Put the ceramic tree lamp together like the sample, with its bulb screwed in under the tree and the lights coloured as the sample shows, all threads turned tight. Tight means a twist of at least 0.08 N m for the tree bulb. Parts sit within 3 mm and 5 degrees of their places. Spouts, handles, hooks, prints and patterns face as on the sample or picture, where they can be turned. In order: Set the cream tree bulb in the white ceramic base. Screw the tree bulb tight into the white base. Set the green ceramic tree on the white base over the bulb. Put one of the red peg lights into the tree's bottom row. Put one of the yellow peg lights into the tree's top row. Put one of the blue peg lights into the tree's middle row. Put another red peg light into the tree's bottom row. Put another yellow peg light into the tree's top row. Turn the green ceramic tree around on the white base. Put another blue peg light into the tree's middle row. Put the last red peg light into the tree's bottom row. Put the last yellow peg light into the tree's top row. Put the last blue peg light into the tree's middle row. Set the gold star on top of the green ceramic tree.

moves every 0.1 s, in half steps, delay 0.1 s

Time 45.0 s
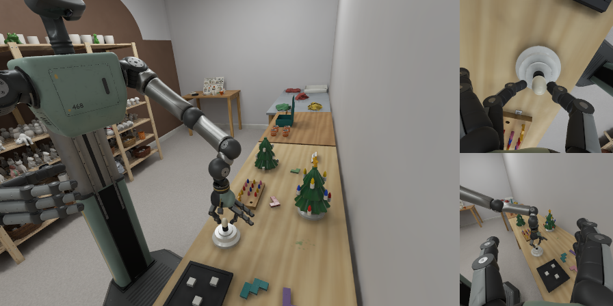C525 R417549337572511569569504428126t500425645i523574647m500574647r477574647e302545333 L485648415500600500401500514032t500526645i523398629m500476646r477397629e456562480

hold
Lm500504500
Lm500504500
Lm500504500
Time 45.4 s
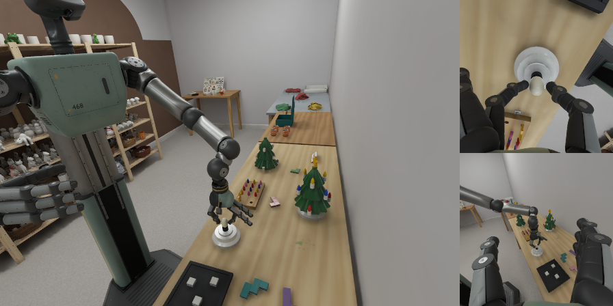C525 R417549337572511569569504428126t500425645i523574647m500574647r477574647e302545333 L484649414500600500401500514027t500526645i523398629m500481646r477397629e456562480

Lt500501500m500504500
Lt500497499m500503499
Lt500492498i500504503m500511496r500504503
Lt500486496i500506505m500519492r500506505
Lt500484495i500506505m500523489r500506505
Li500506505r500506505
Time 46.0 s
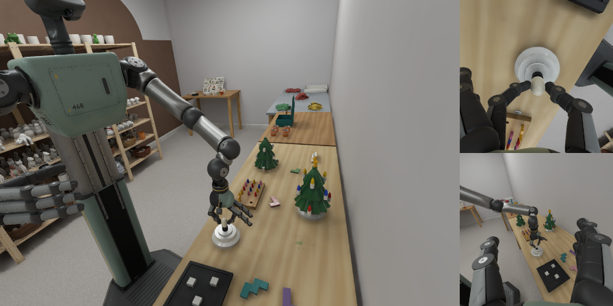C525 R417549337571511569569504428126t500425645i523574647m500574647r477574647e302545333 L484649414500600500401500514020t500522644i523402632m500485646r477401632e456562480

Lt500484494i500506505m500524489r500506505
Li500507505r500507505
L499498504500508500500i500507504r500507504
L499498502500540498500i500507504r500507504
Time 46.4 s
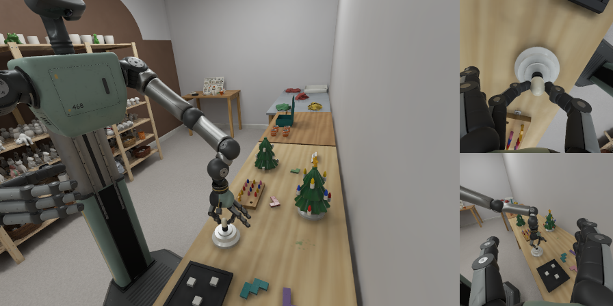C525 R417549337572511569569504428126t500425645i523574647m500574647r477574647e302545333 L484649414500600500401500515019t500521644i523409638m500485646r477409638e456562480

L499498502500576498500i500507504r500507504
L499498502500594500500i500507504r500507504
L499500502500598500500i500507504r500507504
L499500502498596499500
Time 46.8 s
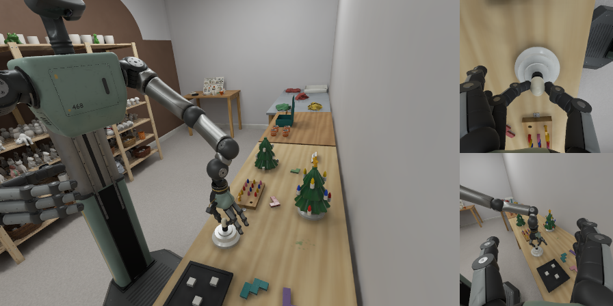C525 R417549337572511569569504428126t500425645i523574647m500574647r477574647e302545333 L484649414500600501425500566019t500521644i523417643m500485646r477417643e458559480

L499498504498596499500
L499498504500598500500
L500500502500598500500
L500500500500596498500
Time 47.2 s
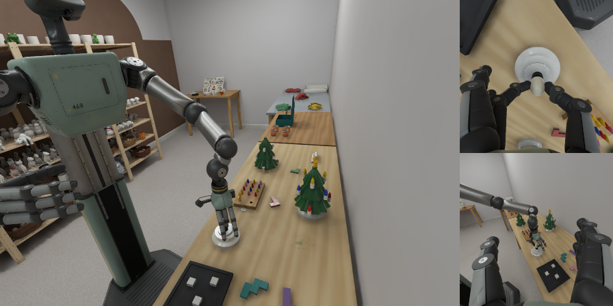C525 R417549337572511569569504428126t500425645i523574647m500574647r477574647e302545333 L484649414500600500487500599019t500521644i523421645m500485646r477421645e460556480

L499500502500598498500
L499500502500596500500
L498500500500596500500
L498500500498596499500
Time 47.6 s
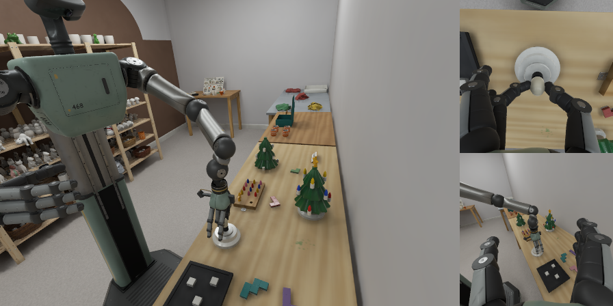C525 R417549337571511569569504428126t500425645i523574647m500574647r477574647e302545333 L484649414500600501557499582019t500521644i523421645m500485646r477421645e462553479

L497500503498596500500
L497500503500598500500
L496500501500590498500
L496500501500558500500
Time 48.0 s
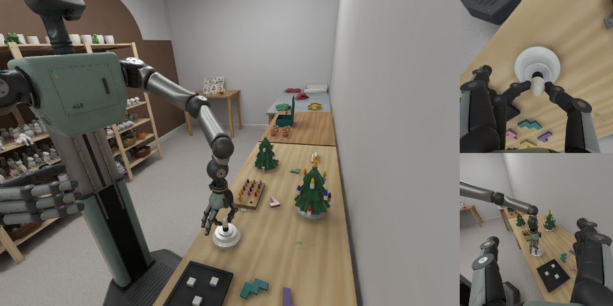C525 R417549337571511569569504428126t500425645i523574647m500574647r477574647e302545333 L484649414500600500597500525019t500521644i523421645m500485646r477421645e464549479

L497500503500520500500
hold
hold
L499500502498502500500
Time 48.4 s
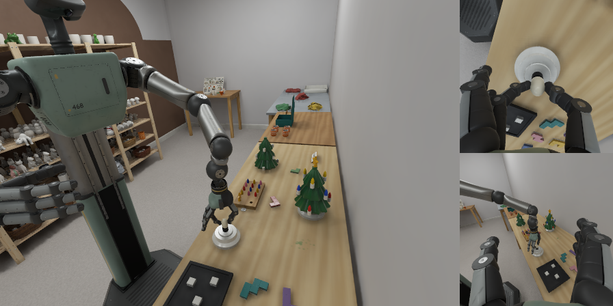C525 R417549337571511569569504428126t500425645i523574647m500574647r477574647e302545333 L484649414501600500600499508019t500521644i523421645m500485646r477421645e464548479

L499502502498514500500
L497502503500528500500
L497504503500534500500
L497504503500536500500
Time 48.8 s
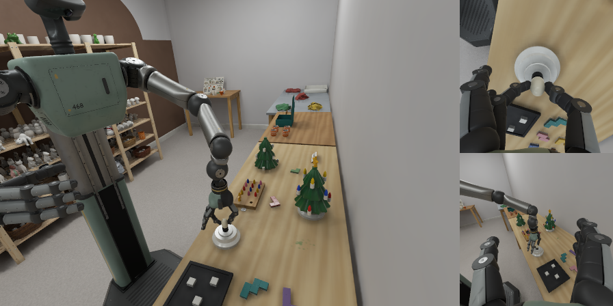C525 R417549337572511569569504428126t500425645i523574647m500574647r477574647e302545333 L484649414501600500600499493019t500521644i523421645m500485646r477421645e464547479

L497504503500536500500
L497504503500536500500
L496504501500538500500
L496504501500538500500
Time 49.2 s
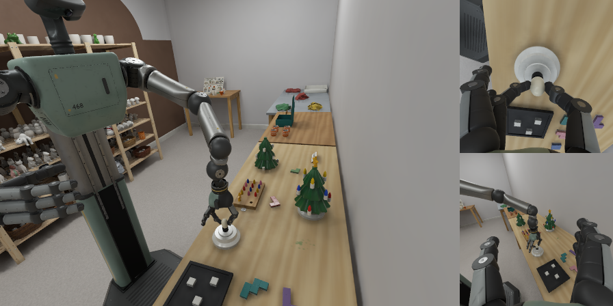C525 R417549337572511569569504428126t500425645i523574647m500574647r477574647e302545333 L484649415501600500594499467019t500521644i523421645m500485646r477421645e465546478

L496504501500536500500
L494504501500536500500
L494504501500538500500
L495504503500538500500
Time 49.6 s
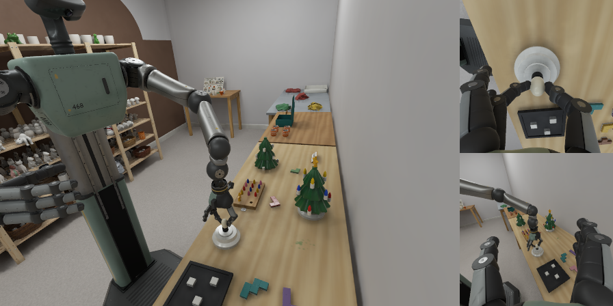C525 R417549337571511569569504428126t500425645i523574647m500574647r477574647e302545333 L484649414501600500581500442019t500521644i523421645m500485646r477421645e465544477

L495504503499536502500
L495504503500536502500
L495504503500536500500
L495506503500538500500
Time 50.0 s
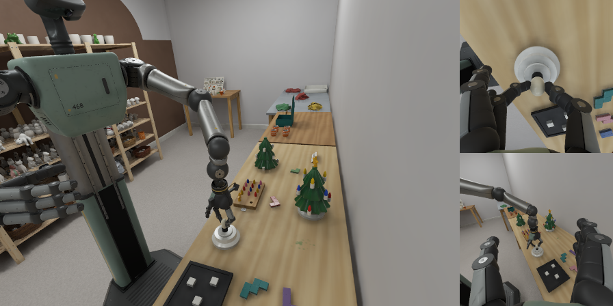C525 R417549337572511569569504428126t500425645i523574647m500574647r477574647e302545333 L484649414500600500563500422019t500521644i523421645m500485646r477421645e466542476

L497506505500538500500
L495504505500536500500
L495504505500528500500
L497506505500518500500
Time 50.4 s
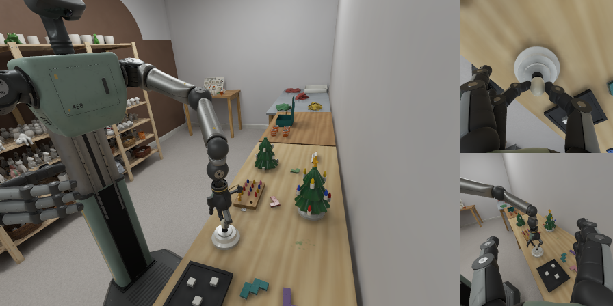C525 R417549337572511569569504428126t500425645i523574647m500574647r477574647e302545333 L484649414500600500540500408019t500521644i523421645m500485646r477421645e466541476

L500498502500494500500
hold
hold
hold
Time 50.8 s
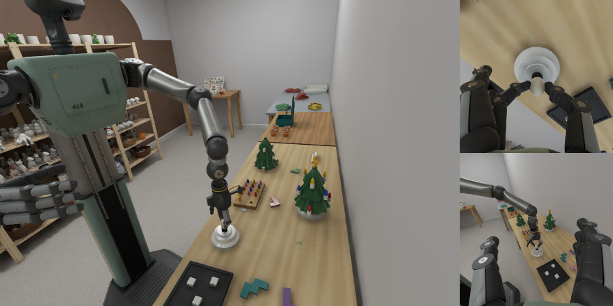C525 R417549337571511569569504428126t500425645i523574647m500574647r477574647e302545333 L484649414500600500541500409019t500521644i523421645m500485646r477421645e466541476

hold
Lt500491497i500501500m500515494
Lt500498499i500501500m500503499
Lt500501500i500499500m500499500
L499500504i500499500
Lt500501500
Lt500501500m500500499
Lt500504500m500497500
Lt500505500m500496500
L499498502t500504500
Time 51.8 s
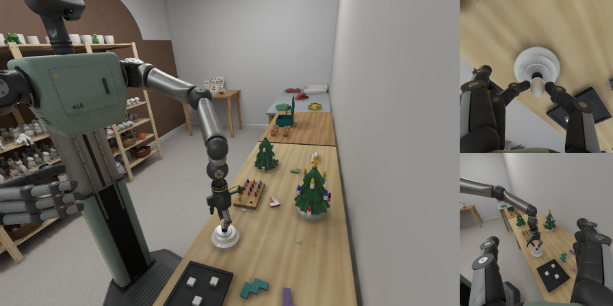C525 R417549337572511569569504428126t500425645i523574647m500574647r477574647e302545333 L484649414500600500541500409026t500525644i523421645m500481646r477421645e466541476

Lt500502500i500489494m500495500r500489494
L499496502500484500500t500500501i500483489r500486492
L499496502500442500500i500483489m500497501r500486492
L499496502500406500500i500489492r500489492
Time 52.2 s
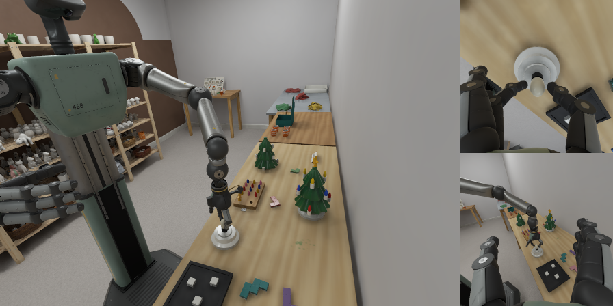C525 R417549337571511569569504428126t500425645i523574647m500574647r477574647e302545333 L484649414500600500550500414033t500527645i523409638m500476646r477410639e466542477

L499496504500394502500i500492494r500493494
L501494504500392502500i500495495r500492493
L500494502500390500500r500492493
L500496502500392500500i500498498r500492493
